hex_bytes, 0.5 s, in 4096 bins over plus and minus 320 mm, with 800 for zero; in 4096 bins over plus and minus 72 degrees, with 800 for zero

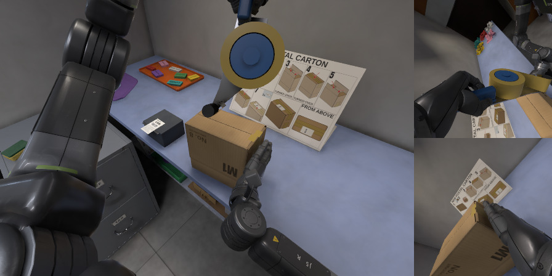R 67 409 386, -43 8 90, 90 16 41, 29, tips 56 104 74, 27 143 97, 4 153 102, -18 145 97, -41 125 83. L 67 69 419, 18 95 25, -83 1 55, 14, tips 23 -34 124, 20 -65 126, 5 -61 125, -11 -53 120, -27 -56 109. Base. Head 35 40. Camera 1355, -3 68 73, 100 4 0

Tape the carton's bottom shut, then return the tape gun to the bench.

800800800800800800B24800800800800800800800800800800800800800800800800800800800800800FEE7E98458387FD7EA8108017E68108007EF808800800800800800800800800
